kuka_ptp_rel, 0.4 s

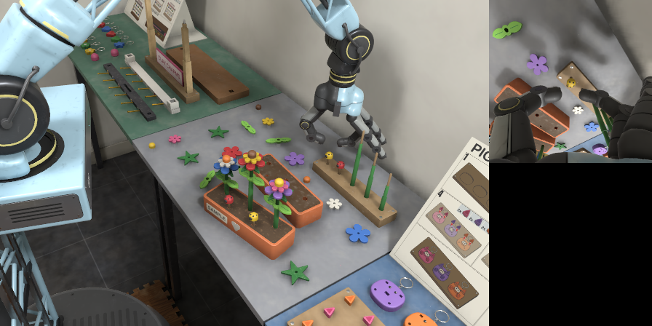R joints -17 45 -8 98 10 38 31, 740 131 93, -1 0 -100, 88 -47 -1, 28, tips 0 -27 158, 30 125 157, 0 25 160, -30 125 157. Torso joints 497. Camera 276 -736 794, 21 75 -63, 97 -25 2

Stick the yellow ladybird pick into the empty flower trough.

PTP_REL {A1 0.12, A2 0.44, A3 0.08, A4 -0.09, A5 0.04, A6 -0.33, A7 -0.09}
GRIP(28.3)
